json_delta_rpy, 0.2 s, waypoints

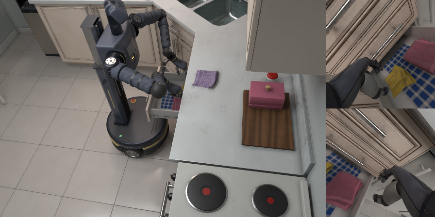R 405 -71 692, 7 0 -100, 100 1 7, 44, tips 15 17 125, 24 76 126, 6 76 125, -10 40 66, -22 40 59. L 393 218 620, 8 4 -100, -97 25 -7, 52, tips 15 -14 124, 23 -80 125, 6 -81 125, -10 -41 66, -21 -39 60. Base. Camera 765 -1379 2196, -22 60 -77, 97 21 -11

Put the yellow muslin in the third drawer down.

{"right": {"position": {"x": -0.6, "y": -0.6, "z": -0.2}, "rotation": {"roll": -0.1, "pitch": 0.1, "yaw": 0.3}, "thumb": {"thumb_x": 0.1, "thumb_y": 0.1, "thumb_z": 0.0}, "index": {"index_x": 0.0, "index_y": 0.1, "index_z": 0.0}, "middle": {"middle_x": 0.0, "middle_y": 0.1, "middle_z": 0.0}, "ring": {"ring_x": 0.0, "ring_y": -0.1, "ring_z": 0.0}, "little": {"little_x": 0.3, "little_y": 0.1, "little_z": -0.4}}, "left": {"position": {"x": 7.6, "y": 11.9, "z": -40.0}, "rotation": {"roll": 5.0, "pitch": -0.4, "yaw": 9.7}, "grip": 0.55, "thumb": {"thumb_x": 0.1, "thumb_y": 0.6, "thumb_z": 0.0}, "index": {"index_x": 0.0, "index_y": -0.5, "index_z": 0.0}, "middle": {"middle_x": 0.0, "middle_y": -0.3, "middle_z": -0.1}, "ring": {"ring_x": 0.0, "ring_y": -0.1, "ring_z": -0.1}, "little": {"little_x": 0.3, "little_y": 0.1, "little_z": 0.1}}}
